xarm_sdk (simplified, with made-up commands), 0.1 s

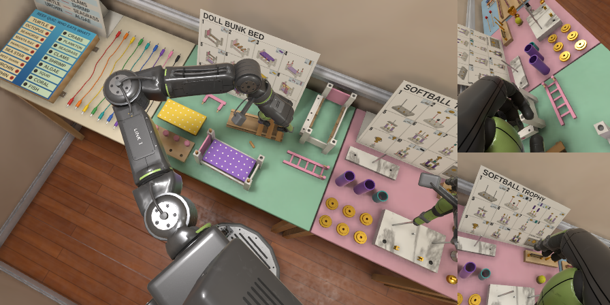R 478 -129 1206, 0 0 -100, 100 0 0, 96, tips 15 -12 123, 21 106 124, 4 106 125, -13 107 122, -28 104 102. L 417 260 1013, 0 4 -100, -44 90 3, 10, tips 17 -29 106, 18 -65 107, 6 -43 74, -10 -40 66, -21 -39 60. Base. Camera 94 87 1829, 20 24 -95, 75 -66 -1
right.set_servo_cartesian([477.5, -129.2, 1206.2, -179.9, 0.0, 90.0])
right.set_gripper_position(850)
right.move_thumb(15.0, -12.0, 123.1)
right.move_index(21.1, 105.6, 124.2)
right.move_middle(4.0, 106.3, 125.3)
right.move_ring(-12.5, 106.7, 121.6)
right.move_little(-28.1, 104.4, 102.2)
left.set_servo_cartesian([417.1, 260.4, 1012.6, 178.2, 1.0, -154.2])
left.set_gripper_position(90)
left.move_thumb(17.4, -28.7, 106.2)
left.move_index(17.5, -64.8, 107.4)
left.move_middle(6.1, -43.1, 74.0)
left.move_ring(-9.8, -40.0, 65.8)
left.move_little(-21.4, -39.2, 59.6)
base.move(0.0, 0.0, 0.0)

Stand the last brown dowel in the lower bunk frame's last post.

right.set_servo_cartesian([477.6, -129.0, 1206.3, -179.9, 0.1, 90.0])
left.set_servo_cartesian([430.2, 270.0, 999.3, 178.0, 1.5, -150.0])
left.set_gripper_position(91)
left.move_index(17.2, -64.7, 107.4)
left.move_middle(6.1, -43.4, 73.8)
left.move_ring(-10.0, -40.1, 65.9)
left.move_little(-21.0, -39.4, 59.3)
